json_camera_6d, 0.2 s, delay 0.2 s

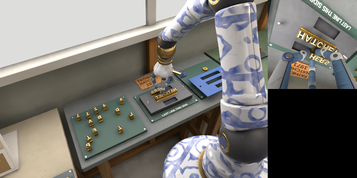R 129 -3 902, 0 75 66, -90 30 -33, 18, tips 0 -15 146, 16 8 146, -17 8 146. Base. Camera 665, -6 -72 -69
{"arm": {"position": [0.129, -0.003, 0.902], "rotation": [0.445, 0.594, -0.670, -0.896, 0.296, -0.332], "gripper": 0.018, "thumb": [0.000, -0.015, 0.146], "index": [0.016, 0.008, 0.146], "middle": [-0.017, 0.008, 0.146]}, "base": [0.000, 0.000, 0.000]}

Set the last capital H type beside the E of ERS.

{"arm": {"position": [0.128, -0.003, 0.902], "rotation": [0.446, 0.596, -0.668, -0.895, 0.297, -0.332], "gripper": 0.025, "thumb": [0.000, -0.017, 0.146], "index": [0.020, 0.011, 0.147], "middle": [-0.018, 0.010, 0.146]}, "base": [0.000, 0.000, 0.000]}
